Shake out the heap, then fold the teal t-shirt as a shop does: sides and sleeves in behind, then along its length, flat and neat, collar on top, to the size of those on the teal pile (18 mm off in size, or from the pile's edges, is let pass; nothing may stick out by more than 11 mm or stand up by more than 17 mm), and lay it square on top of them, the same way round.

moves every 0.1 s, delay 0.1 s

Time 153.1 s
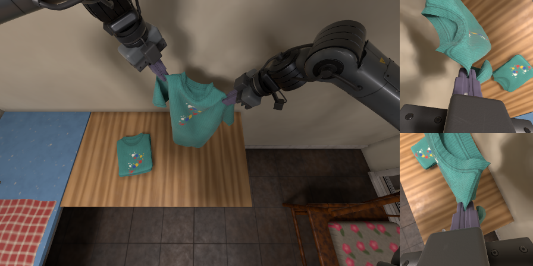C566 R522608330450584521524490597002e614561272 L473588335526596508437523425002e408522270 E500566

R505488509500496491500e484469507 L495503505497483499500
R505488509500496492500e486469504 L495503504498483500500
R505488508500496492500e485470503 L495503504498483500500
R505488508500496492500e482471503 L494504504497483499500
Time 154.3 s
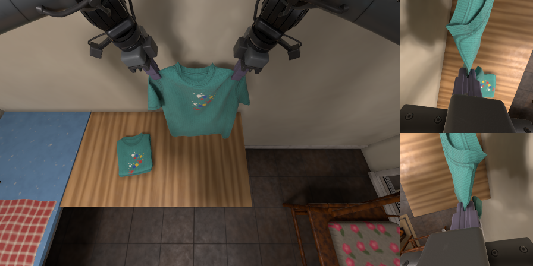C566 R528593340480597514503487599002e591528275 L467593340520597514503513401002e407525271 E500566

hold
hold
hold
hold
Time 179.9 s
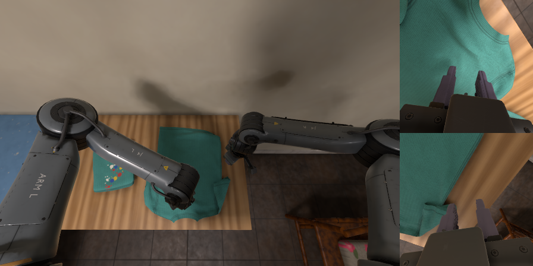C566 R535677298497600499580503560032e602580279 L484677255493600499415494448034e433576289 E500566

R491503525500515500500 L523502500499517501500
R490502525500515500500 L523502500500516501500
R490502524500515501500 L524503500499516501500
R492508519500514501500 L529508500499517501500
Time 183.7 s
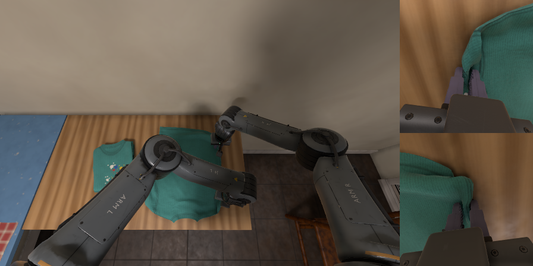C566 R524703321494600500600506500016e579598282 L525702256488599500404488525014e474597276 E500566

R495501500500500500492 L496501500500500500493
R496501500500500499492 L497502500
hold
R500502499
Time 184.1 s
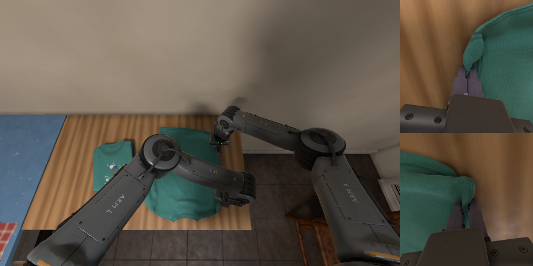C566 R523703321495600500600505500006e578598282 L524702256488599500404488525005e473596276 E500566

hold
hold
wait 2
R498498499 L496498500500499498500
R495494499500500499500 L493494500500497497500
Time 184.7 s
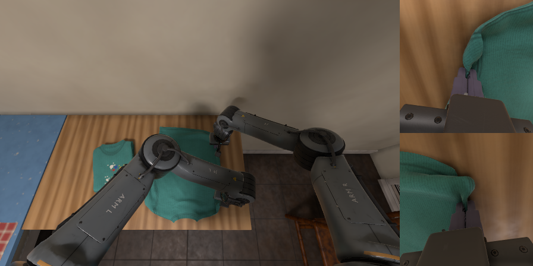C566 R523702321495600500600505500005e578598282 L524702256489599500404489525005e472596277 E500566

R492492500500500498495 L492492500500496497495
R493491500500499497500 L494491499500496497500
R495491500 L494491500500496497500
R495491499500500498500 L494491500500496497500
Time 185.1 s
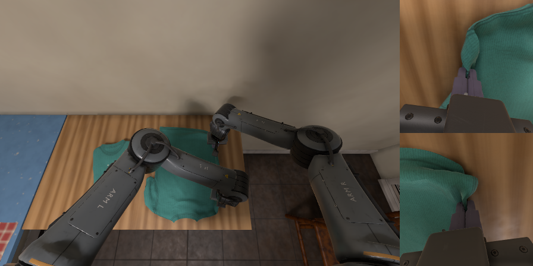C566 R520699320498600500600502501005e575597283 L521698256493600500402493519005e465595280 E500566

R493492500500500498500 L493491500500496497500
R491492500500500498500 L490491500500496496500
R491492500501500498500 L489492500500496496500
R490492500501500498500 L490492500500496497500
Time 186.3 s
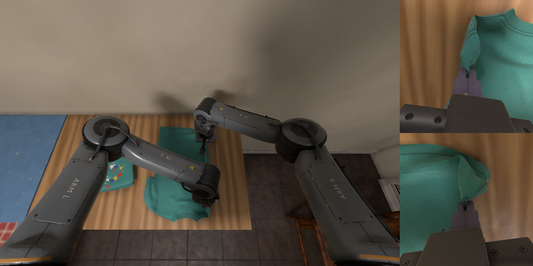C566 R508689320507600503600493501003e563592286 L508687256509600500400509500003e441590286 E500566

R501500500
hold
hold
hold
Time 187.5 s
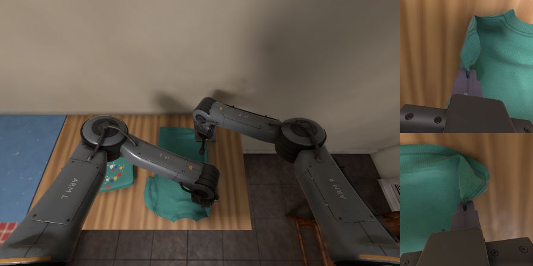C566 R508689320508600503600492500003e562593286 L508688256512599500401512499003e438591286 E500566

R489507500502500496500 L488506500499496490500
R491507501502500496500 L490506501499496490500
R492506501502500496500 L491506500499496490500
R492506500502500496500 L491507500499496490500
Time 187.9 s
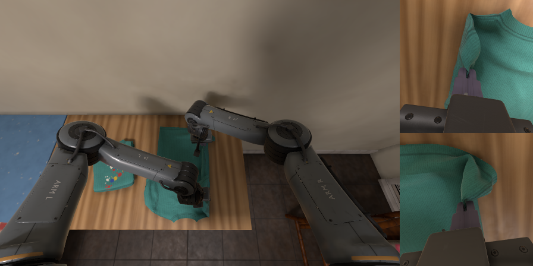C566 R504692321514599506599486500003e553594285 L503690256526597500404526493003e421595283 E500566

R492507500502500497500 L490508499498496490500
R492508500502500497500 L490509500498496489500
R492508500502499497500 L490510500499497489500
R491509500501499498500 L489510499499497489500
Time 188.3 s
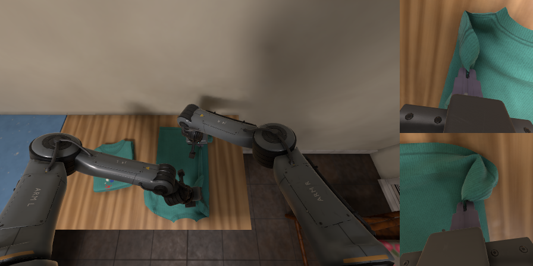C566 R500695320518598509598482500003e545596283 L499695256540591500409540487003e404598275 E500566

R492509500501500498500 L490509500498496489500e469505480
R493508500502500498500 L491508501499497490500
R496504500501500498500 L494505501500498493500
R499501500500500499500
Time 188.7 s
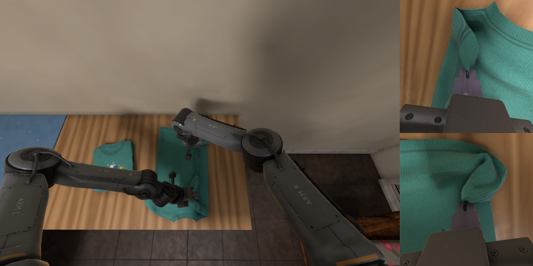C566 R497698320521597511598479500003e539597281 L495698256553585500416552482003e392600267 E500566

hold
hold
hold
hold
hold
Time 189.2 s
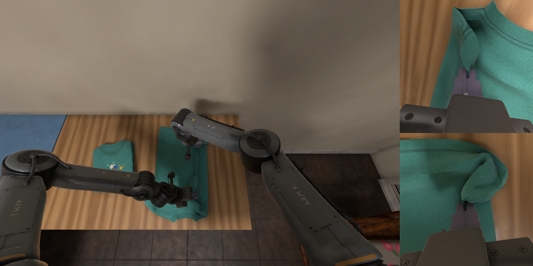C566 R497698321521597511598479500003e539597281 L495698256553585500417552482003e392600267 E500566

hold
hold
R500499500500500500513 L500500500500500500513
hold
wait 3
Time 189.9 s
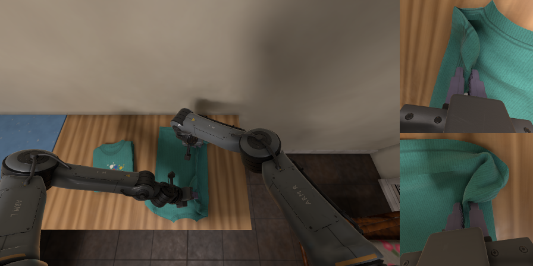C566 R497698321521597511598479500016e539597281 L495698256553585500417552482016e392600267 E500566

hold
hold
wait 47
R497501500500500502500 L496500500
R490501500501500504500 L489499500
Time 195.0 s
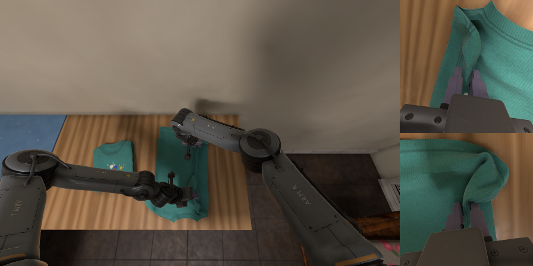C566 R497698321520597511598480500016e539597281 L494698256553585500417552482016e392600267 E500566

R485501500502499506500 L483499499
R483501500502499507500 L481500499
R489497500501499506500e508495504 L484496499500500502500
R497491500500498505500 L486489499500501505500
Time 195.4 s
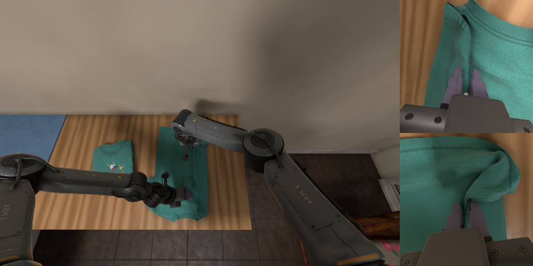C566 R491698320510599513599489501016e542597282 L487697256552585500416551482016e386597263 E500566

R502486502499498504500 L488485500500500506500
R504485501499498503500 L488484499500500507500
R503485500499497503500 L487485498499500507500
R503486501499497503500 L488485499500500507500
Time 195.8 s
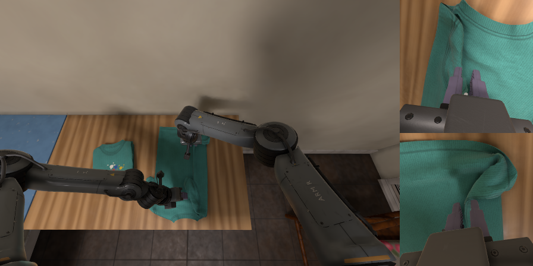C566 R492692321505599513600495505016e550593285 L481690255543590500411543482016e384591265 E500566

R503486501498497503500 L488484498500500507500e501483508
R503485500498497503500 L488484498500500507500
R502488501 L490489499500500505500
L496495500
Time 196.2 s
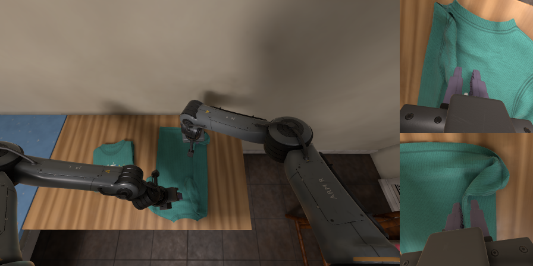C566 R493686321500599511600499509016e555591286 L476684255535594500408534482016e384585267 E500566

hold
hold
hold
hold
R504501500500492500518 L492499507500501502517
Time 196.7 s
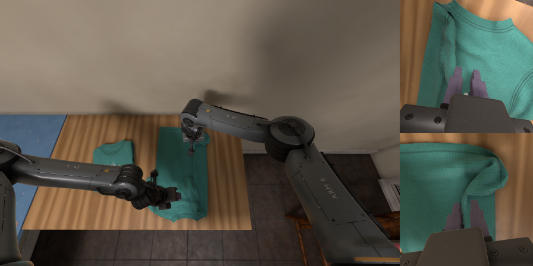C566 R493686321500599511600499509016e555591286 L476683255534594500408534482016e384584267 E500566

R508501501499485500500 L484497515500501504500
R509501503499483500500 L482495519500501504500
R509501502499483500500 L482496518500501504500
R510502501499483499500 L482496518500501505500
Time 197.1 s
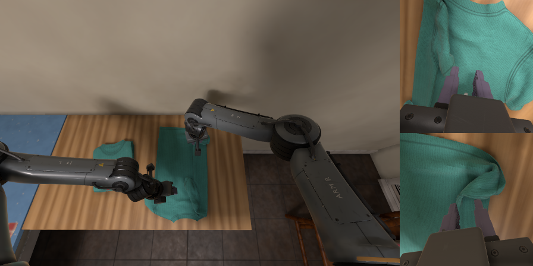C566 R497686322498600509594499533034e560589287 L468682262529596500405528484033e382579266 E500566

R509502502499483499500 L482496519500501505500
R509501502499483500500 L482496519500501504500
R510501501499484500500 L482496518500501504500e497488499
R510502502500484499500e506492502 L482496517500501504500e498486499
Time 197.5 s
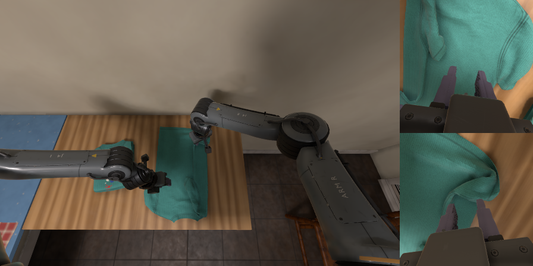C566 R501687322497600507583499556034e563587287 L460680270522597499404522485033e380574266 E500566

R509502502500483499500 L481496519500501504500e497488499
R509501502499483500500 L481496519500501505500
R510501502499483500500 L482496518501501505500
R510501502499483499500 L483496518501501504500
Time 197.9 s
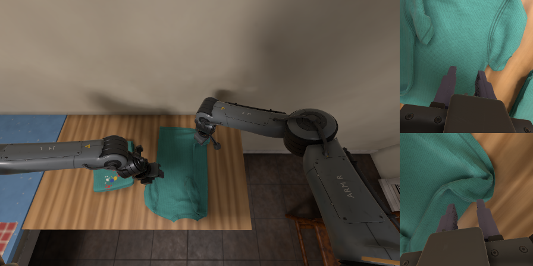C566 R506687323496600505565499576034e566584288 L452678279516599500402515487033e379570265 E500566

R509502501499484499500 L482496518500501504500
R509502502499484500500 L482496518500501504500
R511502502499483500500 L482496518500501504500
R510501501499483499500 L481496518500501505500
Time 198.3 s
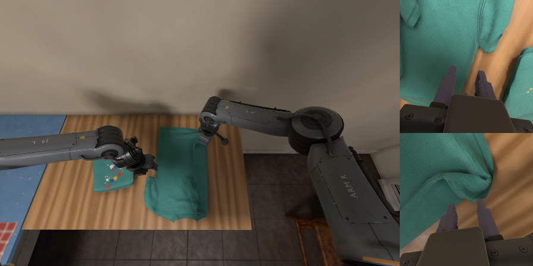C566 R510688324496600503543500590034e568583288 L443676286510600499401510489033e378567265 E500566

R509501501500483499500 L481496518500501505500
R509502502500483500500e501492502 L482496518500501504500
R510502502499484500500e500492502 L483496518501501504500e498502498
R510501502499484499500e502495500 L482496518501501504500e499503500
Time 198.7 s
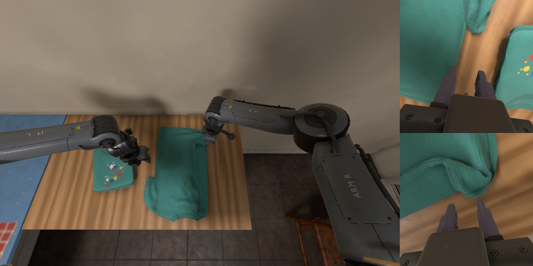C566 R514689325496600501518500598034e568580289 L435674295503600500401503490033e378566264 E500566

R509501501499484499500e503496499 L483497516500501504500e500499502
R506501501500490500500e501497501 L489497511
hold
R500500499
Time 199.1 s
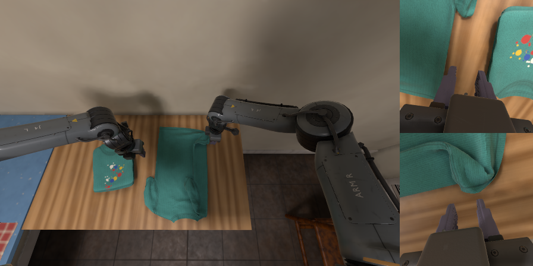C566 R517689325496600500503500600034e569578289 L430673299500600500400500491033e379565264 E500566

hold
R499500500
R496504500500500499500
R492509500500499498500
R490510499
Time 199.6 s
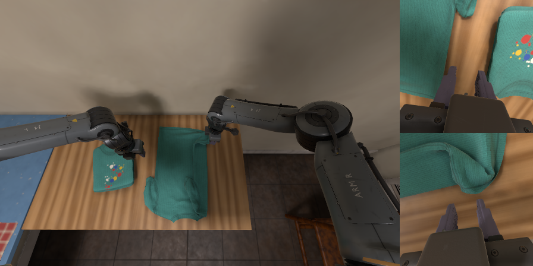C566 R516691325497600500503500600034e566580289 L430673299500600500400500491033e379565265 E500566

R491510500500499499500
R491510500500498498500
R491510500
R494510500
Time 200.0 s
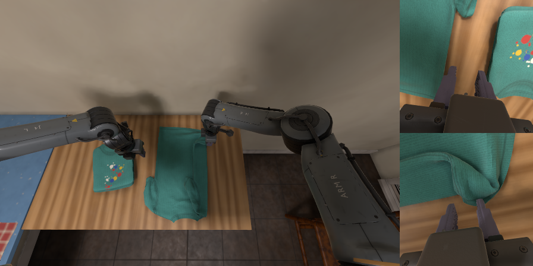C566 R511695325500600500500500600034e559584288 L430673299500600500400500491033e379565265 E500566

R498511500
R500511500
R499510500
hold
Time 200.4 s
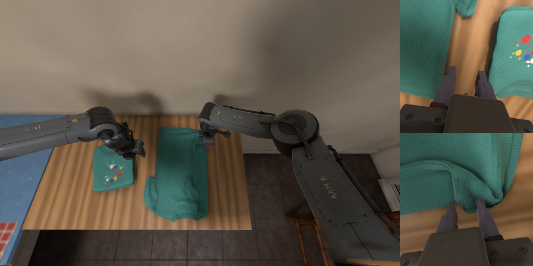C566 R510700325500600500500500600034e557587287 L430673299500600500400500491033e379565265 E500566

R500501500
hold
R500500500500500499500
hold
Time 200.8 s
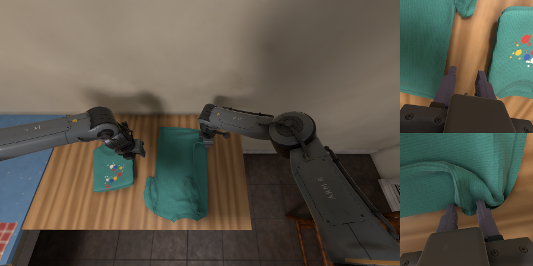C566 R510701325500600500500500600034e556587287 L430673299500600500400500491033e379565265 E500566

R500501500500500500500
hold
R500500500500500500490
R500500500500500500490
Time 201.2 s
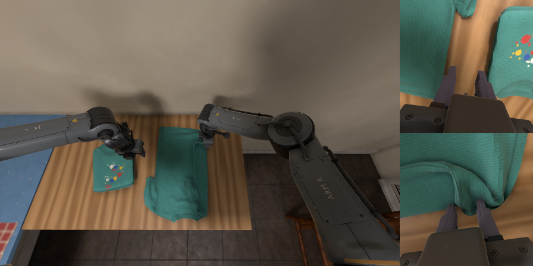C566 R510701325500600500500500600034e556587287 L430673299500600500400500491033e379565265 E500566

R500500500500500500490
hold
hold
R500500500500500500490
R500500500500500500490
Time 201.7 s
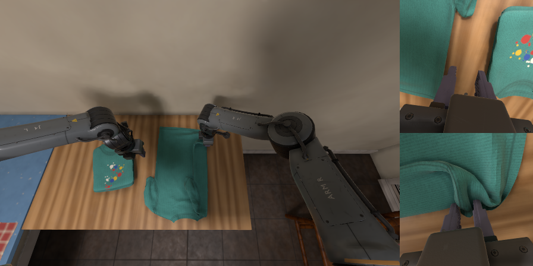C566 R510701325500600500500500600024e556587287 L430673299500600500400500491033e379565265 E500566

R500500500500500500490
hold
hold
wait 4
R500500500500500500493
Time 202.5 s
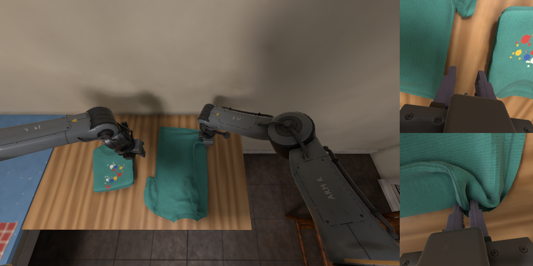C566 R510701325500600500500500600014e556587287 L430673299500600500400500491033e379565265 E500566

R500500500500500500493
R500500500500500500495
hold
hold
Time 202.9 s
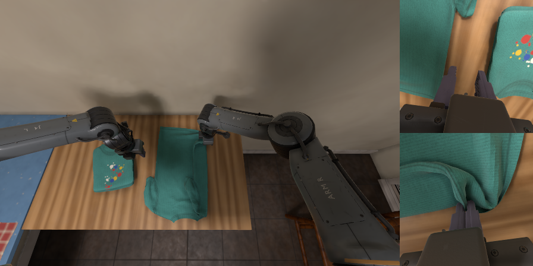C566 R510701325500600500500500600003e556587287 L430673299500600500400500491033e379565265 E500566

hold
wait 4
R500495503501496500500
R500488506502492500500
R500485508502491500500
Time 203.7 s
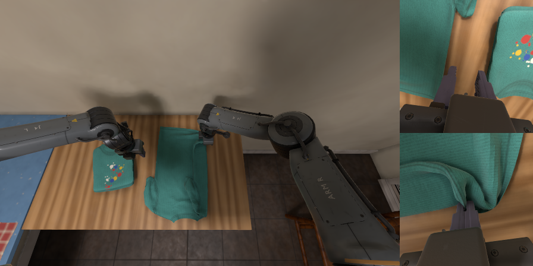C566 R510699326500600501496499600003e557585288 L430673299500600500400500491033e379565265 E500566

R499486508502490500500
R495489509503487500500
R491493512504485499500
R489494513504484498500
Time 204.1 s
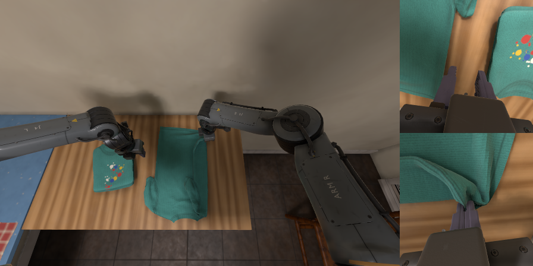C566 R509694330500600505478495597003e555581289 L430673299500600500400500491033e379565265 E500566

R489494513504483499500
R490493513504483499500
R490494513504484499500
R489500512503485498500e487503496
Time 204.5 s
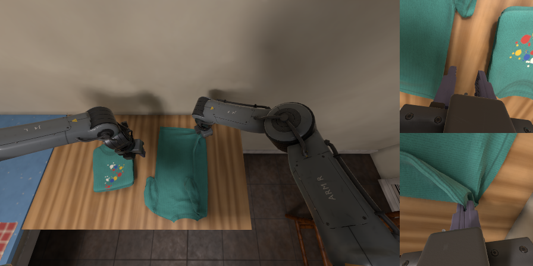C566 R504691336500599511454490588003e550579288 L430673299500600500400500491033e379565265 E500566

R490506510503486498500e487511496
R490508508503486498500e489513495
R491507509503486498500e488512495
R491507509503486498500e487513495
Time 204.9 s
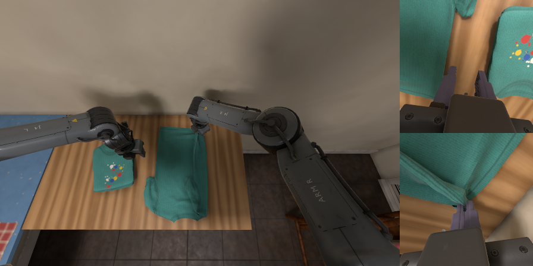C566 R500693340500599515435489575003e543584286 L430673299500600500400500491033e379565265 E500566

R490508509503486497500e485514492
R490508509503487497500e484514491
R491507508503488498500e487512492
R495504505502492499500
